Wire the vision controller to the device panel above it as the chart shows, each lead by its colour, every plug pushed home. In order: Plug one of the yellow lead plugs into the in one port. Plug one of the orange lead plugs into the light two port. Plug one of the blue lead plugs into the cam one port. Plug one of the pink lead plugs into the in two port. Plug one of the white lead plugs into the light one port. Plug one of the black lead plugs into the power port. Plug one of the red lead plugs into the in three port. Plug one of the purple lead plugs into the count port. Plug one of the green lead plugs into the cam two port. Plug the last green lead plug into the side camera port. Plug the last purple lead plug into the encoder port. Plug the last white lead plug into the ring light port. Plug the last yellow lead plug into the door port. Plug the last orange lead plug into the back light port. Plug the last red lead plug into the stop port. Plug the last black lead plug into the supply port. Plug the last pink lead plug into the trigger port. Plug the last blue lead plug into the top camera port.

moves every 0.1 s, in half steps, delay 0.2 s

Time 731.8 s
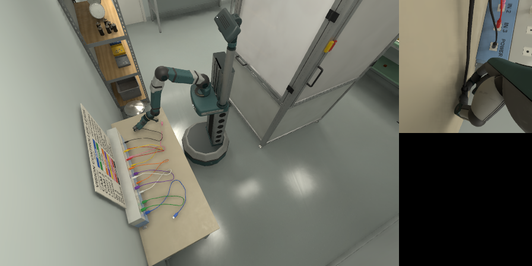C558 R367821470425561525464495407003t517533606i518558608m507543570e441703496

R500494500t501503499i501495498m500501498
R500482500t501504498m500500497
R500474500i500495497m500500497
R501472502i501495497m500500497
R500478500t500504498
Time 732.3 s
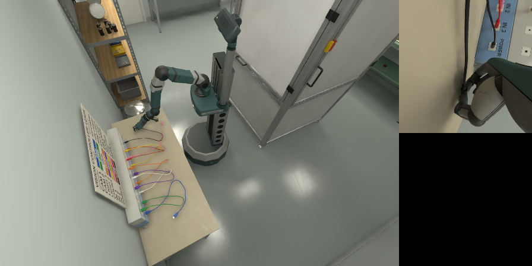C558 R367818470425561525465495407002t518534606i519557608m507544566e442701497

R500488500
Rm500501498
hold
hold
R500492500
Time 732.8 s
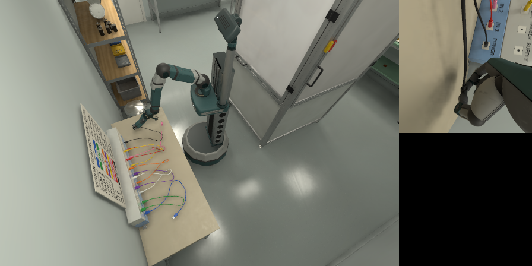C558 R367814470425561525465495407002t518534606i519557608m507545563e444698497

R500482500
R500474500
R501470497502498499500
R503464492506496498500
R507460486510492498500
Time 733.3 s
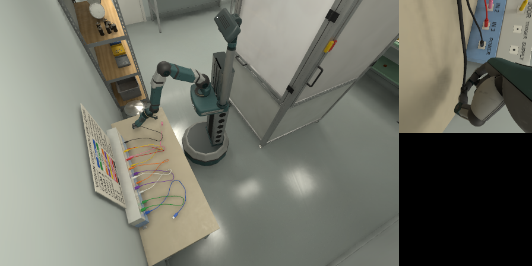C558 R368810469425561525465495406002t518534606i519557608m507545562e446694498

R510462481514488499500
R513464478519484499500
R515468473523482497500
R517468467525480497500
R516470465525478499500
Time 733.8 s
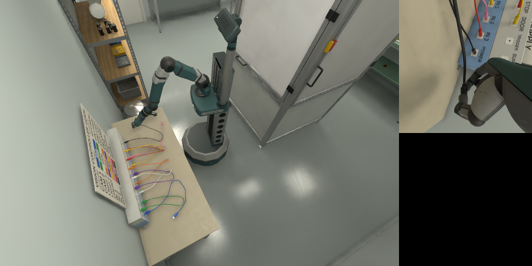C558 R370800464423559525477510403002t518534606i519557608m507545562e454686499

R516472464525476499500
R513472463523476499500
R510472461523476499500
R508476460523476499500
R504476455523476499500i501494497
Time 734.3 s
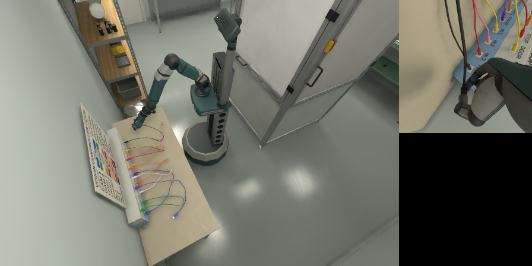C558 R374792454418554521498533405002t518534606i519557608m507545562e461681498

R501478454523476499500
R499480453523476499500t500506498i501493496
R496480452523474499500t500507497i501492495
R494480453522476500500t500508497i501491495
R493484455519478499500t500509496i502490494
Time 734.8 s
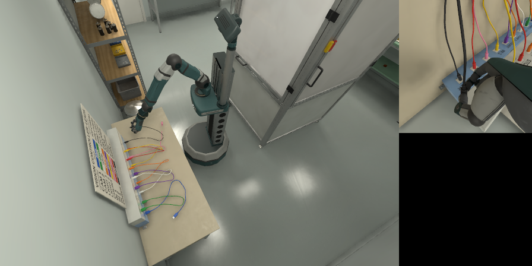C558 R374786442414550512519552417002t518534606i519557608m507545562e463681494

R490488459517480500500i502489494
R485494463513484499500t500510495
R480498467509488501500
R480502476507492501500
R480504482504494500500
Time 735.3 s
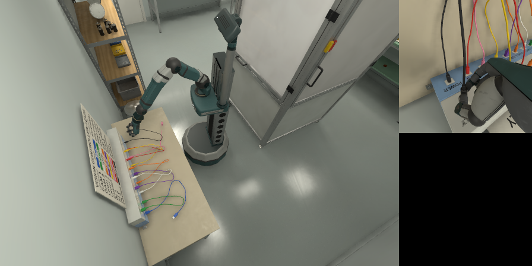C558 R370783431413549505532563429002t517534606i518557608m507545562e461685490

R483506490t501507497i502492495
R486506493t500504498i501494496
R492504497
hold
hold
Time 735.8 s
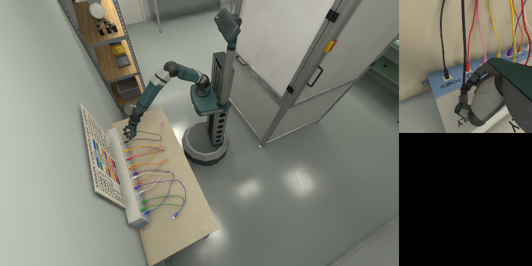C558 R366785428413549504534565432002t517534606i518557608m507545562e458688488

hold
R490500496500500500500t500506497i502492495m500500501
R481500490501500497500t500509496i502490494
R486500493
Ri502489494
Rt501509496m500500499
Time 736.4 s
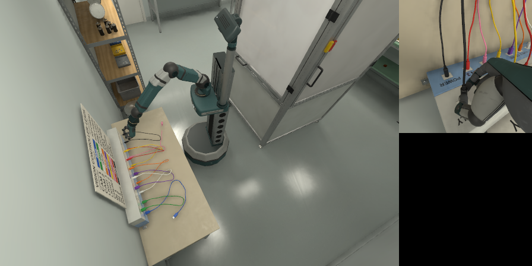C558 R364785427413550504534565432002t517534606i518557608m507545563e457690487

hold
hold
hold
R492500497496502501500
R487500494495504504500
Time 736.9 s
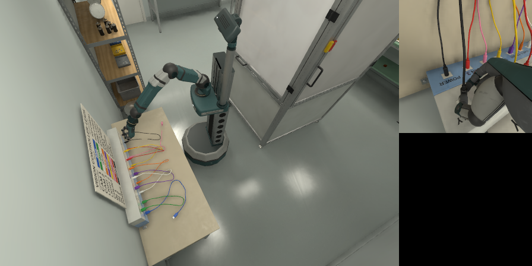C558 R364785427413550504534565432002t517534606i518557609m507545562e457690487

R486500493
R489500494
hold
R495498498498500501500t501512495i503487492
R496500500t500514493i503486490
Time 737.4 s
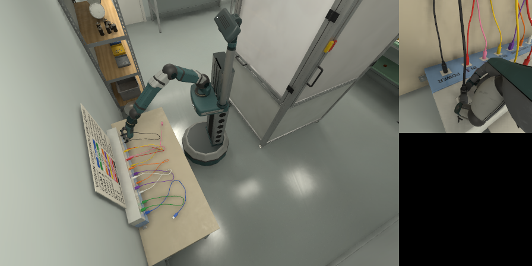C558 R361785426413549505532564430002t518534606i518557609m507545562e456692486

Rt501516492i504484489
R496498500500500500500t501518490i504482487
R491498499t502520488i505480485
R488498496t501520488
R483500496
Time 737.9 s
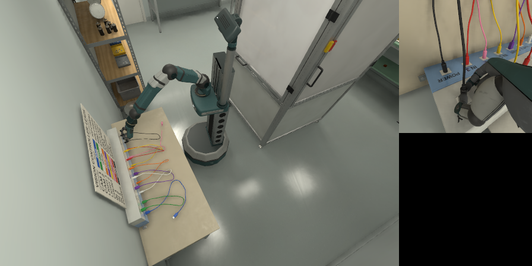C558 R361785426413548505532564430002t518534606i518557608m507545562e456692486

R481500495
hold
hold
hold
hold
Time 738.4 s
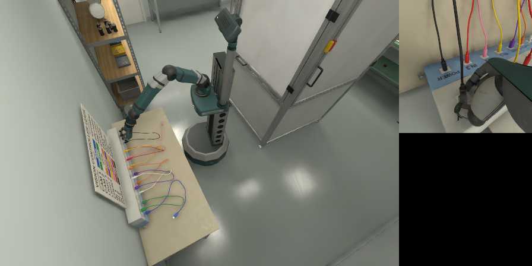C558 R359785425413548505532564430002t518534607i519557607m507545562e455694486

hold
hold
R488500498i504481487
R487500499
R487500499
hold
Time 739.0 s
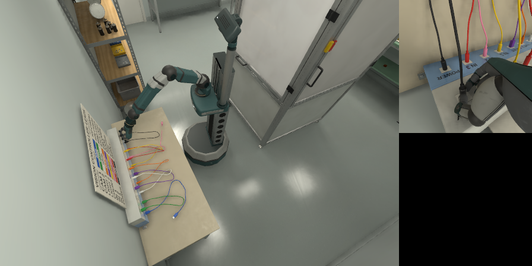C558 R359785425413548505532564430002t518534607i519557607m507545562e454694486

hold
R496500500
R500500500
R503500501
hold
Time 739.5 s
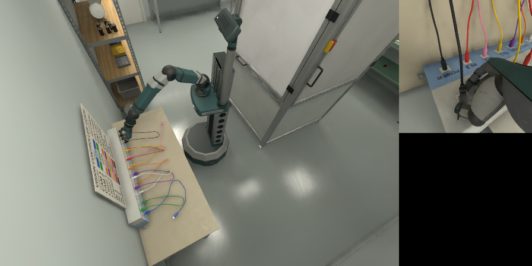C558 R359785425413548505531564430002t518534607i519557608m507545562e455693486

hold
Rt501516491i503485491
Rt500506497i501494497
R500496500t500499500i500501500
R504492499t500496500i500503500
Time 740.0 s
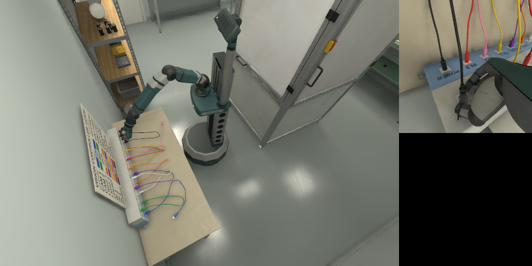C558 R359785425413548505532564430002t517534607i518557608m507545562e455693486

R514480497500498500500t500494500i500505499
R522472496t500490500i499513500m500499505
R524470495500498500500t500493500i499510500m500499506
R518478497500498500500i499506500m500500507
R510488498m500500506
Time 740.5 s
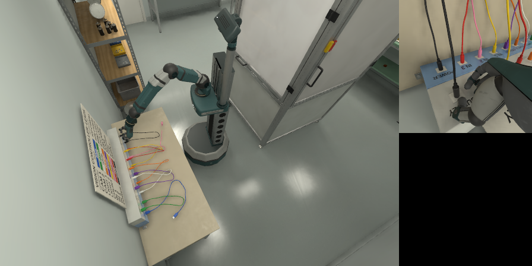C558 R363779424413548503533564430017t517525607i518568608m507544566e458689487

Rm500500505
Rm500500504
hold
R503498503
R520496513505498496500
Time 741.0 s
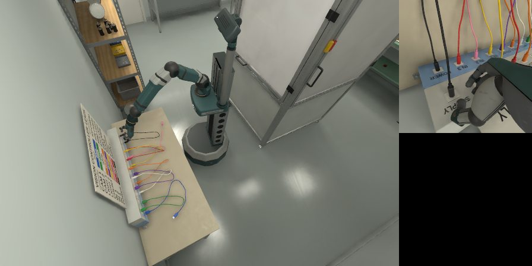C558 R365778423413548503533564430018t517524607i517569608m507544574e459688487

R543492526511498489500
R566488541518496480500
R583488551524496473500
R591494556528496467500
R590500559531494464500
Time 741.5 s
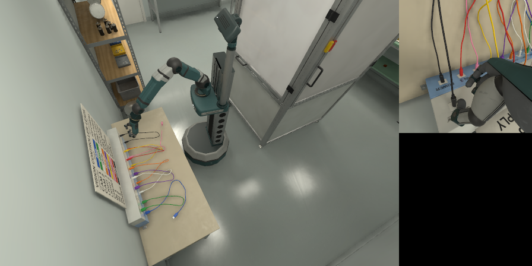C558 R378776432419559506543566439018t517524607i517569608m507544574e466681491

R588504558532494461500
R587508556534494461500
R586512554534494461500
R585514552534494461500
R588518553534494461500
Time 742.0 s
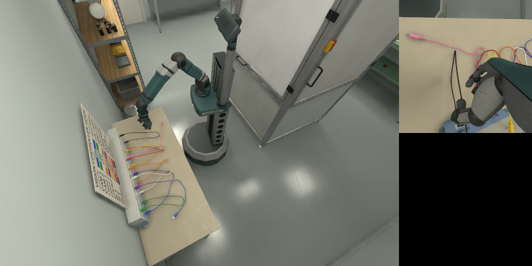C558 R403778447441578522568563462018t517524607i517569608m507544574e471676494

R591522556533492463500
R589530555530492467500
R584532553527494470500
R569530544521494477500
R550524534515496483500
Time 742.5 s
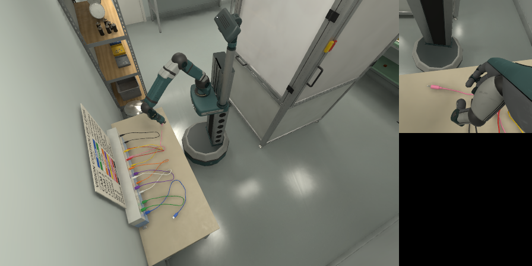C558 R427785462464584541587546483018t517524607i517569608m507544574e472677492

R527514519509498490500
hold
hold
hold
hold
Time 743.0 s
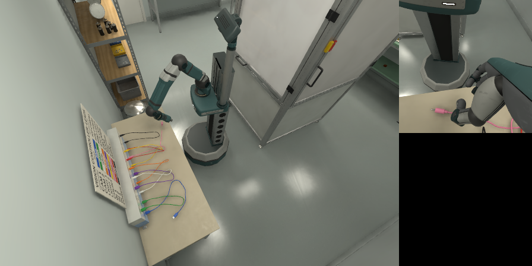C558 R434788467469583546591540488018t517524607i517569608m507544574e472678491

hold
B504500495
B514500481
B528499462
R493502503 B538498447
B542498442
